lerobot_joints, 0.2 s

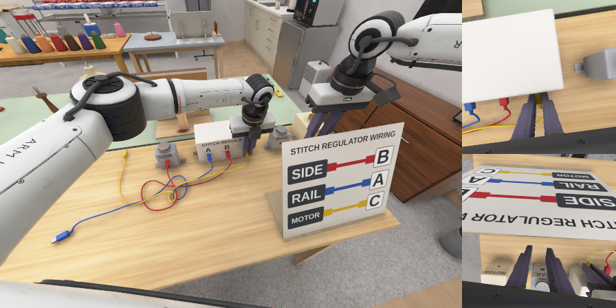R joints 114 36 -113 88 -73 79 -146, 530 -198 1014, 8 2 -100, -24 97 0, 28. L joints 89 0 -100 58 -93 79 77, 570 -6 895, 13 4 -99, 31 -95 0, 13. Torso joints 380. Base. Head 6 48. Camera 148 8 1347, 66 7 -74, 11 -99 0
{"right_j1.pos": 113.8, "right_j2.pos": 35.6, "right_j3.pos": -112.9, "right_j4.pos": 87.8, "right_j5.pos": -72.9, "right_j6.pos": 79.2, "right_j7.pos": -146.5, "right_grip.pos": 22, "left_j1.pos": 89.3, "left_j2.pos": 0.1, "left_j3.pos": -100.5, "left_j4.pos": 57.7, "left_j5.pos": -92.6, "left_j6.pos": 78.8, "left_j7.pos": 77.0, "left_grip.pos": 10, "t1.pos": 379.8, "forward.pos": 0.0, "left.pos": 0.0, "turn_left.pos": 0.0, "pan.pos": 6.1, "tilt.pos": 48.1}

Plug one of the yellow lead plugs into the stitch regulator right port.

{"right_j1.pos": 113.7, "right_j2.pos": 35.5, "right_j3.pos": -112.9, "right_j4.pos": 87.5, "right_j5.pos": -72.9, "right_j6.pos": 79.2, "right_j7.pos": -146.6, "right_grip.pos": 22, "left_j1.pos": 89.2, "left_j2.pos": -0.2, "left_j3.pos": -100.5, "left_j4.pos": 56.1, "left_j5.pos": -92.9, "left_j6.pos": 78.4, "left_j7.pos": 75.8, "left_grip.pos": 0, "t1.pos": 379.8, "forward.pos": 0.1, "left.pos": 0.0, "turn_left.pos": 0.0, "pan.pos": 6.1, "tilt.pos": 48.1}
